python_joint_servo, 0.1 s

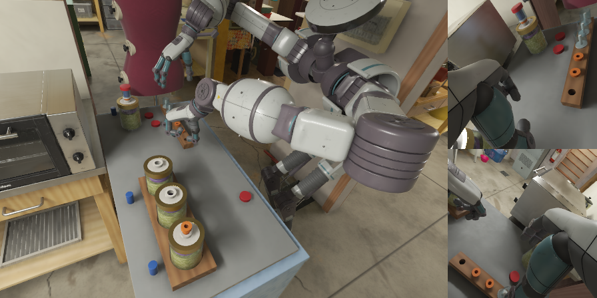R joints 145 54 -100 120 -100 65 -132, 683 -126 258, 1 0 -100, 92 39 0, 103, tips 21 -4 153, 33 120 155, 9 120 155. L joints 140 50 -112 119 73 -48 43, 694 93 128, 0 1 -100, -83 56 0, 23, tips 24 -28 133, 25 -89 135, 9 -54 92. Torso joints 394. Camera 783 772 673, -27 -71 -64, -96 27 11
right.servo_j([2.523, 0.935, -1.743, 2.092, -1.740, 1.132, -2.309])
right.gripper.move(0.103)
right.move_thumb(0.021, -0.004, 0.153)
right.move_index(0.033, 0.120, 0.155)
right.move_middle(0.009, 0.120, 0.155)
left.servo_j([2.450, 0.869, -1.960, 2.075, 1.273, -0.842, 0.753])
left.gripper.move(0.023)
left.move_thumb(0.024, -0.028, 0.133)
left.move_index(0.025, -0.089, 0.135)
left.move_middle(0.009, -0.054, 0.092)
torso.move(0.394)

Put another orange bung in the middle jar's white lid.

right.servo_j([2.520, 0.937, -1.745, 2.093, -1.743, 1.128, -2.308])
left.servo_j([2.404, 0.769, -1.938, 2.075, 1.183, -0.871, 0.894])
left.move_middle(0.009, -0.055, 0.092)
torso.move(0.396)
